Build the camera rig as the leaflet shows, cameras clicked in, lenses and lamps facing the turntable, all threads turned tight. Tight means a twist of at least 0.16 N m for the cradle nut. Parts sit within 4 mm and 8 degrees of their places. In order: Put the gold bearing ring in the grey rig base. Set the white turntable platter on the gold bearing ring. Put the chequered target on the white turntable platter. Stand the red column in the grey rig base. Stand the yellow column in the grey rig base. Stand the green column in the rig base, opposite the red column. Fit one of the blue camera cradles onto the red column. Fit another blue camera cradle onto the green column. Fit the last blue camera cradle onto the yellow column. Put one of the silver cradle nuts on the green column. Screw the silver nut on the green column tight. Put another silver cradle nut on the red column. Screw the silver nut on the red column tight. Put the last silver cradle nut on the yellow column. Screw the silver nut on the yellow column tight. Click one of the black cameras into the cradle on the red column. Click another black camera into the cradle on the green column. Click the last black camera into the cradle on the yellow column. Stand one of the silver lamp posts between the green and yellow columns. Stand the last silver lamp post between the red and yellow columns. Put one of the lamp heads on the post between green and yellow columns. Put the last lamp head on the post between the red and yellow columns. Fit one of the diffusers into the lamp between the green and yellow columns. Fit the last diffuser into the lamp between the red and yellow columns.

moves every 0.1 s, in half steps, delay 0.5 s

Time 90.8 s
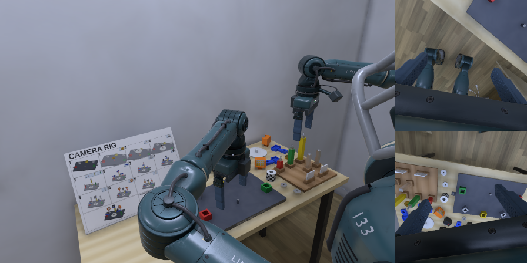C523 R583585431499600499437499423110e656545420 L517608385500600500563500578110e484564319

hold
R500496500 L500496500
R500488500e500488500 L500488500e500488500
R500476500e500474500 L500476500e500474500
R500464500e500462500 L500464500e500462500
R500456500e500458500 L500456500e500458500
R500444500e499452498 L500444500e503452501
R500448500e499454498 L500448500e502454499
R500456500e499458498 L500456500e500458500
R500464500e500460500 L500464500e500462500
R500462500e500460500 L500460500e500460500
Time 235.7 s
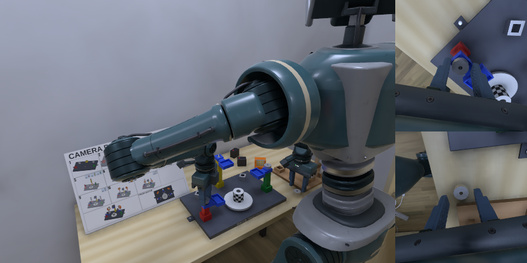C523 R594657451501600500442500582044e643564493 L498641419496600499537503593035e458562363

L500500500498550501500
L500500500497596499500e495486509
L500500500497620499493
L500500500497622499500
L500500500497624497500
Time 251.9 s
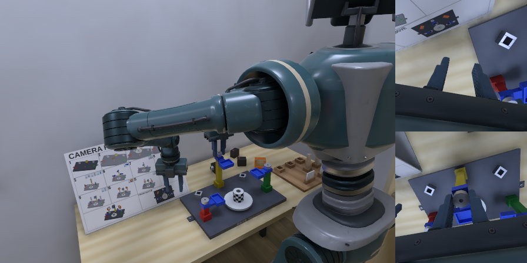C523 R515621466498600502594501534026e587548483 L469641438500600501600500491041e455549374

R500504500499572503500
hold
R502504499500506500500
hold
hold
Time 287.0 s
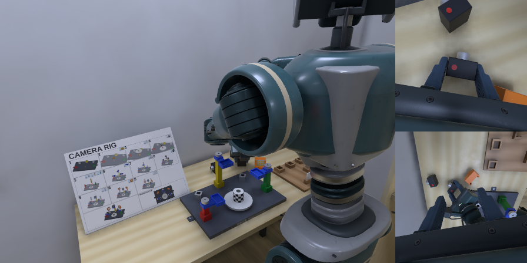C523 R571596515499600499568500427060e642536490 L547659513503584554600501492044e512577427

L500466500
L498446501e466468513
L499414503e452448515
L499390498500502500500e445438514
L499370494500508500500e439428510
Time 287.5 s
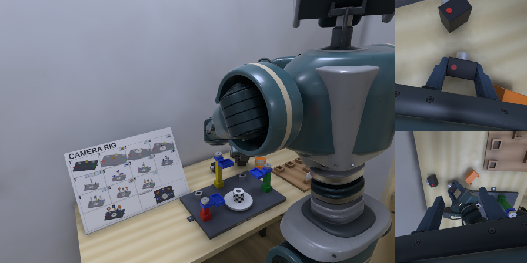C523 R571596515499600499568500427060e642536490 L547658513503584554600501493043e511577427

L496366486499516498500e434424503
L486374464499524498500e419426490
R498502501 L475386439498528501500e404428470
R492508506501494497500 L462414410498532501500e395446450
R480518513503482497500 L453444389498536501500e391458432
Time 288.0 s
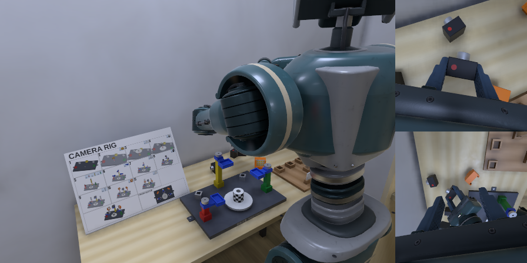C523 R571596515499600499568500427060e642536490 L547641513503584554600501492043e501567429

R462538528507464495500 L448474379497538499500e393472416
R446556541512444493500 L446492373497538499500e401478406
R437570550516426491500 L445502371497538499500
R431580552521412493500 L446502369498540501500
R434586549524406496500 L445502367498540501500
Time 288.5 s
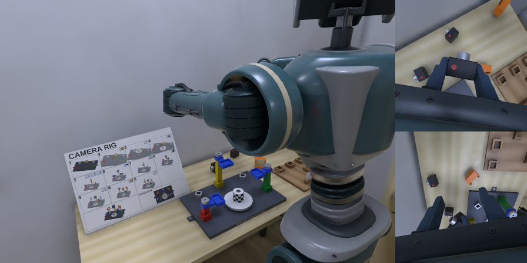C523 R571597516500600499570500428060e640536490 L542610501514584552596501472043e479549424

R441590544524406500500 L446504369498540501500
R449598538524406505500 L447514370497538499500
R457606530523406507500 L448528377497536499500e470492373
R465608520521416508500 L452558388498534501500
R476596511516434511500 L461584406498532501500
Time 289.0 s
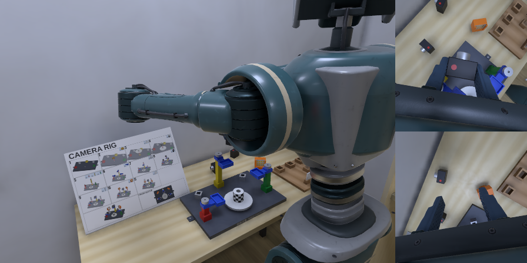C523 R557612526503599511597500474060e623543492 L528607468531585544581501441043e454543399

R487574506510458509500 L474602433498526501500
R495546504504480505500 L485600461498520501500
R498522501 L493580484
L496550495500504500500
L499522498
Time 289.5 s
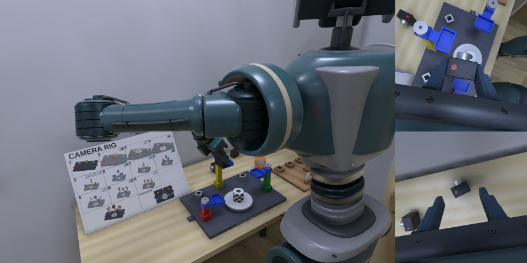C523 R544638535483595527585500553060e615556490 L515613436542585531558500419043e444541367

hold
hold
hold
hold
R502522499 L496504502
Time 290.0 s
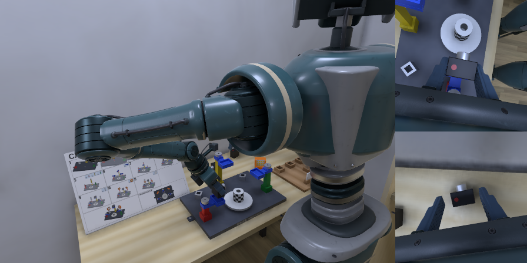C523 R543649536475593526573500569060e614563487 L511634426546586523545500411043e444549363

R502542499503500501500 L495510502501500502500
R500548500 L496514502
R499538503 L500514500
R500524500500500500500 L500514500
R500512500 L499514498
R498504501 L500508500
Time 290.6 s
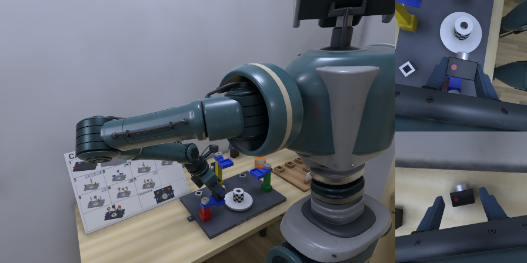C523 R543650536475593527573500568060e614564487 L511636426546586523545500411043e445550364

L500502500
hold
hold
L500504500499500503500
L501510502498500505500e501498517
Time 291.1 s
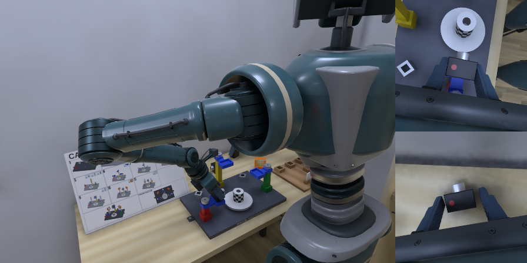C523 R543659536474593527573500568060e610570484 L511640426546586523545500411043e445552365

L503516501496500506500
L500522500496500506500
L500530500496500506500
L500536500496500506500
L500538500
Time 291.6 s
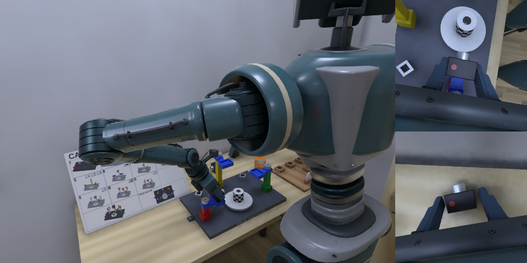C523 R543659536474593527573500568060e610570484 L511640426545586523545501411043e445552365

L500534500
L499522498498500501500
L499510498501500497500
L499500498502502495500
L500490500502502495500
L500490500
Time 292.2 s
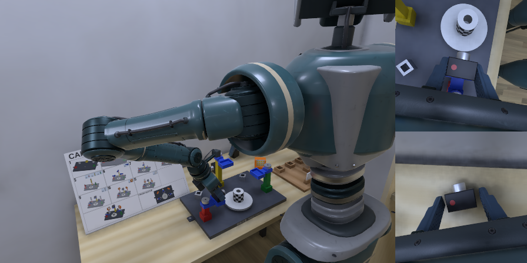C523 R543659536474593528573500568060e610570484 L511640426541588522545501411043e445552368

hold
hold
hold
L500506500
L500510500
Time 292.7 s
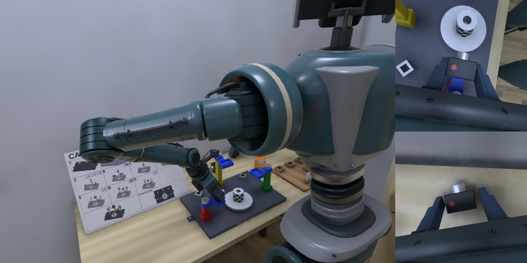C523 R543659536474593527573500568060e610570484 L511640426544587523545501411043e445551366

L500508500498500501500
hold
hold
R500500500500500500460 L499504498500500500517
R500500500500500500460
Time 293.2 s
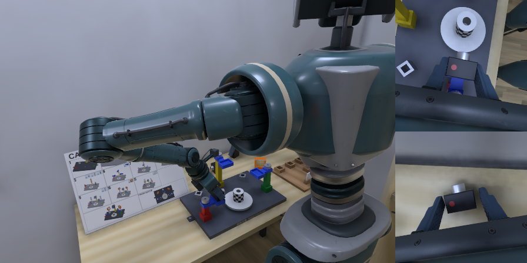C523 R543659536474593527573500568060e610570484 L511640426545586523545501411043e445551366

R500500500500500500460
R500500500500500500460
R500500500500500500490
R500500500500500500490
R500498500500500500490 L500498500
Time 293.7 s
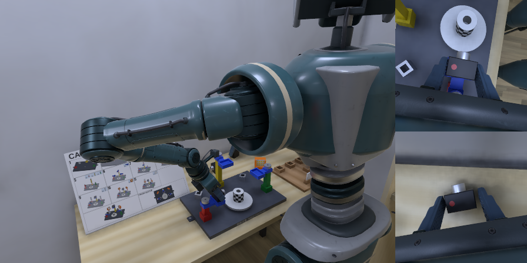C523 R543659536474593527573500568048e610570484 L511641426544587522545500411055e445552367

R500492500 L500490500
R500484500 L500478500
R500470496 L500464500
R502456486500498500500e526462519 L501452502
R505440461500486500500e545450524 L500432511
R505430432497472499500 L502416523
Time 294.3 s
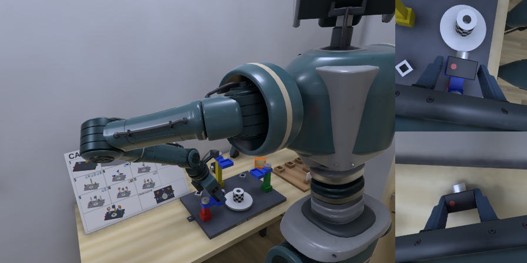C523 R543659536474593527573500568043e610570484 L511640426544587522545500411060e445552366

R506434405497460499500 L505414555e499460531
R507442388497452499500 L505424590499500503500
R508454376497446499500 L506448618498502505500
R509460373498440496500 L507472630496502506500
R511462371498438496500 L506488637498502505500
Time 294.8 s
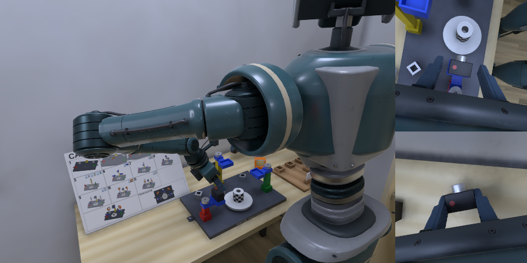C523 R543648530473593526568500573043e616562488 L511627427544587523545500411060e444547363

R510462369499438498500e521472502 L506498637498502505500e549502612
R510464369497438499500 L506504637498502505500e559510614
R511464371497438499500 L506512637499502507500e570516609
R512466370499442498500 L505534629499500507500e576532598
R512470370499446498500 L502560619499500507500e588548590
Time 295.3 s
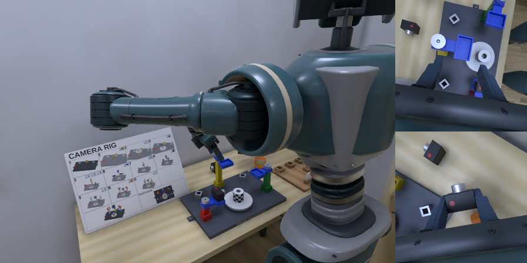C523 R545634501466593511528499596043e632552490 L512613454541589520544500410060e447540382

R512482383498456496500 L501594591499502507500e588568570
R508490405499468498500 L500612564e584574552
R508508433500480500500 L497626532501500506500e571578532
R503514463 L495614513501500506500e560568517
R501512487 L495586502e545552508
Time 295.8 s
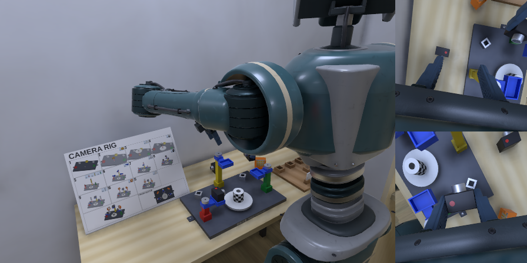C523 R548625467466594492475500597043e634546491 L514617489538591517542500409060e463544411

R498504496 L496554500
R500502500 L497526499
hold
hold
hold
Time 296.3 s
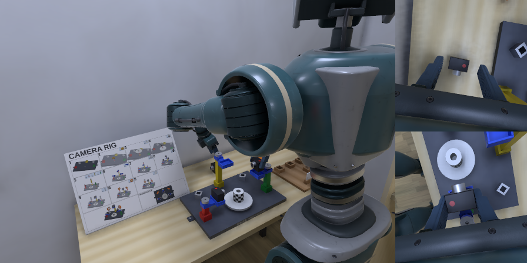C523 R550625448469594485456500590043e629547491 L514644501534593515541500409060e484562424

R500506500 L498522501
R500514500 L498542501
R500518500 L502548499
R500514500 L500538500
R500512500 L500526500
R500512500 L500514500
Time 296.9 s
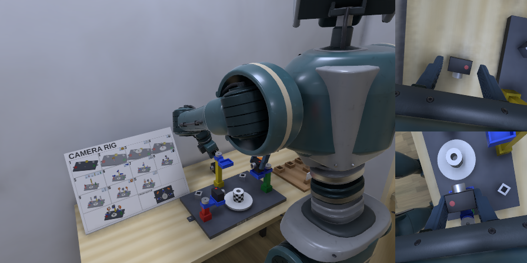C523 R550625448469594485456500590043e628548491 L514649501534593516541501409060e488566424

R500508500
L500502500
hold
hold
R500506500501500497500
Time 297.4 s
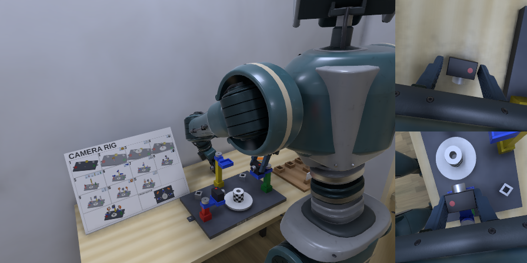C523 R550630448470594485456500590043e628551491 L513658501534593516541501409060e498573425

R497510499502500495500
R497516499503500492500
R498524501503500492500
R500530500503500492500
R503534501504500494500
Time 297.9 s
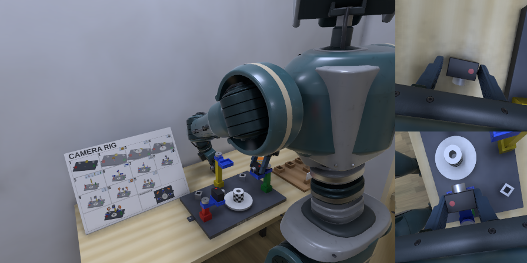C523 R550630448470594485456500590043e628551491 L513659501534593516541501409060e498573425

R503534503503500497500
R503530503
R506518504496500502500
R506504504496500506500
R506494504497502508500
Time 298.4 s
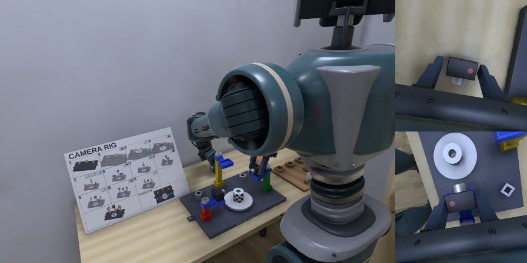C523 R549632448475596488456500590043e622551491 L514659500533593516541501409060e499573425

R503488503496500506500
R503488503
R501492502500500500500
hold
hold
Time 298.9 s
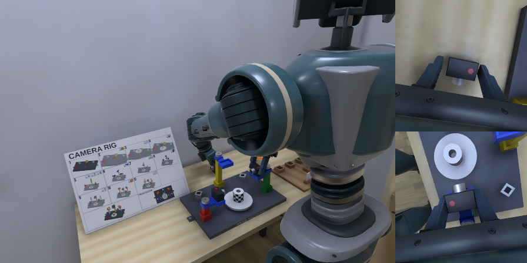C523 R550631448472595486456500590043e626552491 L514659501534593516541501409060e498573425

R500506500
R500510500501500497500
R500508500
hold
R502502499502500499500
hold
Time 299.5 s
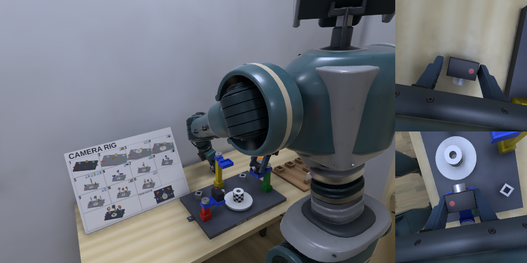C523 R550630448470594485456501590043e627551491 L513659501533593516541501409060e498573425

hold
R501502502500500500513 L500500500500500500460
L500500500500500500460
L500500500500500500460
L500500500500500500460
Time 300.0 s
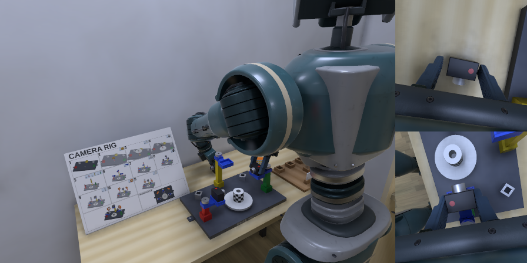C523 R550631448471595485456501590043e627552491 L513659501534593516541501409060e498573425

L500500500500500500460
L500500500500500500490
R500498500 L500498500500500500490
R500490500 L500494500500500500490
R500480500 L498484501
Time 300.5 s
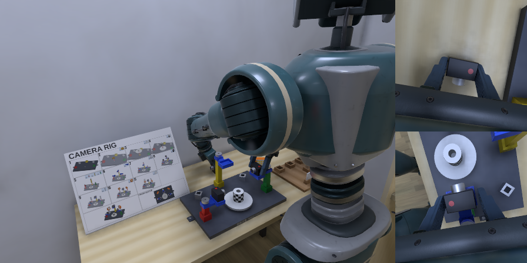C523 R550631448471595485456500590056e627552491 L514659501534593516541501409044e498573425

R500466500e500472504 L500466500
R503456501499502498500e504468505 L500446500
R524456514502508495500e525466502 L499418498500496500500e432442495
R548462529505516491500e549468498 L500394496500490500500e424422492
R574480544506528484500e566472491 L503388488500470500500e420410483
R590496554507538477500e570478484 L506394478499450498500e425402474
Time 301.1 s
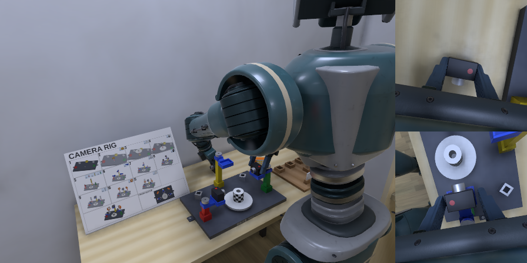C523 R550629448471595486456500590056e627551491 L513657501534593516541501409043e496572425

R595504556506544473500e565480484 L507406466499438498500e440398472
R593508553503548472500 L508424455498436496500e456398474
R591512552502550471500 L511436447500434496500e472402477
R587512549501550469500 L511444441501434497500e478422475
R588512546497550469500 L510456434499434498500e474466470
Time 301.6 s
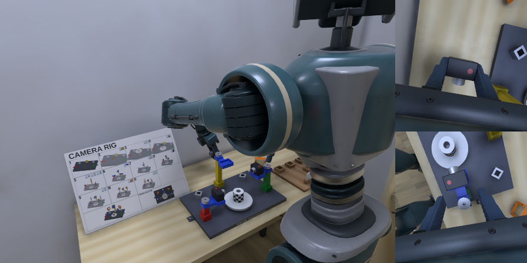C523 R559619454476597491467500594056e636543491 L514636500531593520550502414043e478556422

R586510545493550470500 L510464434499434498500e468506468
R591512547490554467500 L512470424501430497500e469536470
R606512552486562464500 L515474406502420499500e477550477
R616514556481568462500 L514484393502416499500e490542491
R623516559476568465500 L514506398502424499500
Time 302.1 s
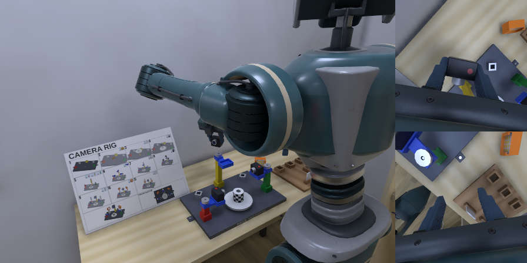C523 R583622468499600499509501600056e651539486 L516616488517592535589501455043e467531415

R620518558474564470500 L513528420500442500500
R607526553475556478500 L508538453500466500500
R587532544480542485500 L504534481500486500500
R554534528490524491500 L500520496
R526528515497508497500
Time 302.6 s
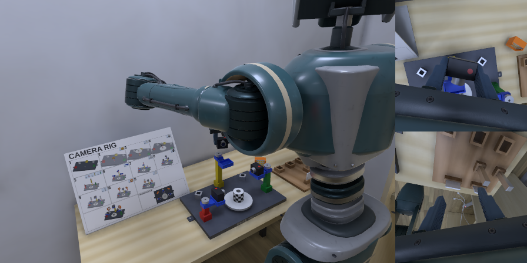C523 R609624480525595481559501581056e662539481 L519608466492591540598500519043e460538408

R509516505
hold
hold
R499520503502500499474 L499506498
R499538503 L499512498
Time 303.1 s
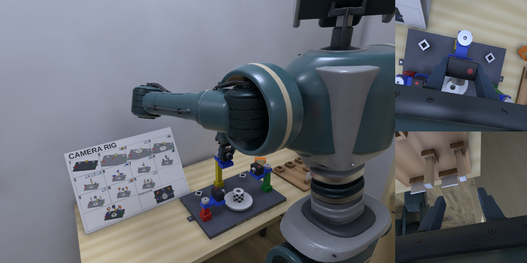C523 R634631493525584451588501547056e666543478 L521615455481591537589500546043e463545411

R500544500 L499516498
R500534500 L500516500
R500522500 L500516500
R498512501 L500514500
hold
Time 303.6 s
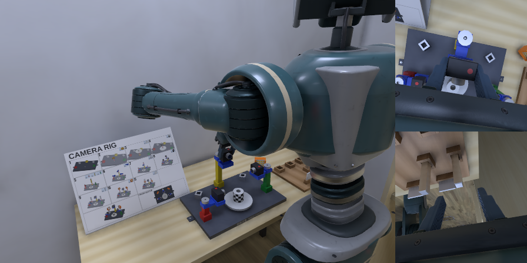C523 R635636493525584452588500547052e664545479 L520616454481591537589500546043e463546410

L500502500
hold
hold
L500504500501500502500
L501508497503500503500
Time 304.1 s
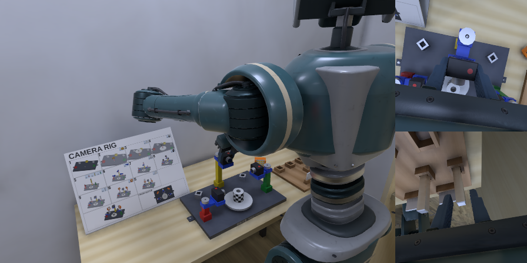C523 R635642493525584452588500547030e662547480 L520620454481591537589500546043e463548410

L503516497505500502500
L503524497505500502500e510512507
L500530496503500503500
L498536496503500501500
L497534499500500500500
hold
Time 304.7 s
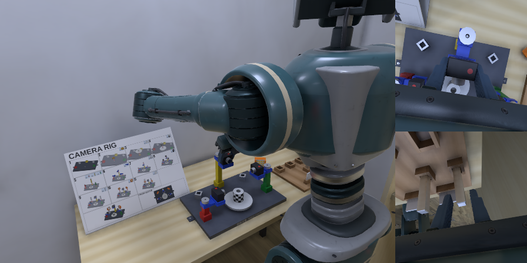C523 R635642493525584452588500547030e662547480 L521620454480590539589500546043e464549411

L496518502494500496500
L495504502489500494500
L493494505489500494500
L495488504491500495500
L498488501495500498500
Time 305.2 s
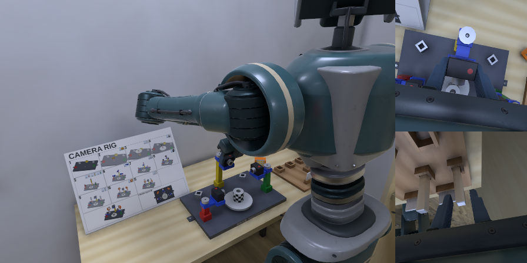C523 R635642493525584452588500547030e662547480 L521621453477587543589501546043e465550412

hold
L500494500
hold
hold
L500504500
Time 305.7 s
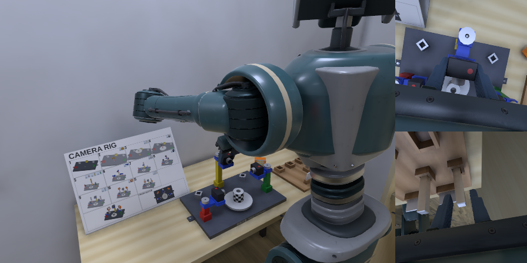C523 R635642494525584452588500547030e662548480 L520620454481591537589500545043e463548411

L502508499
L502506499503500501500
hold
L499502498
hold
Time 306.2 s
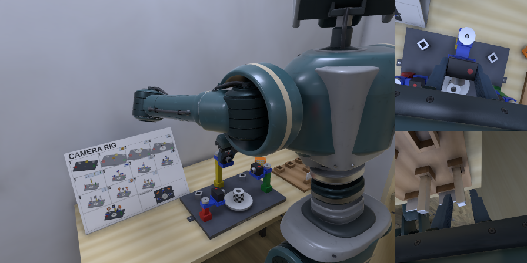C523 R635642493525584452588500547030e662547480 L520619454481591536589501546043e463547411

R500500500500500500470 L499502498499500498513
hold
L500500500
hold
hold
